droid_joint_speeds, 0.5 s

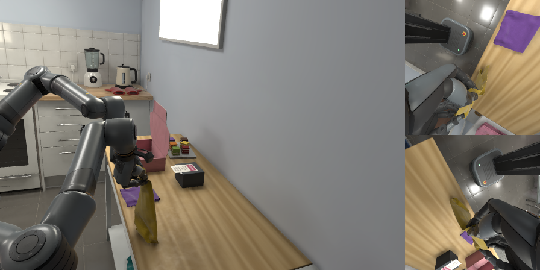R joints 74 64 -45 121 99 -81 -126, 548 -45 1040, 69 50 -52, -61 2 -80, 0, tips 15 42 124, 24 51 125, 6 53 126, -13 48 121. L joints 124 73 -100 120 123 -56 -139, 551 54 1039, 69 -49 -54, 60 -3 80, 0, tips 17 -42 123, 24 -55 124, 6 -52 125, -13 -48 121. Torso joints 536. Base. Camera 368 -857 1478, 39 86 -32, 92 -39 9

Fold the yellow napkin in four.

[-0.03, -0.06, -0.07, -0.11, -0.08, 0.04, -0.09, 1.00, 0.000, 0.000, 0.000, 0.000, 0.000, 0.000, 0.000, 0.000, 0.000, 0.000, 0.000, 0.000, -0.10, -0.09, -0.01, -0.11, -0.05, 0.05, -0.05, 1.00, 0.000, 0.000, 0.000, 0.000, 0.000, 0.000, 0.000, 0.000, 0.000, 0.000, 0.000, 0.000, 0.000, 0.000, 0.000, 0.000]
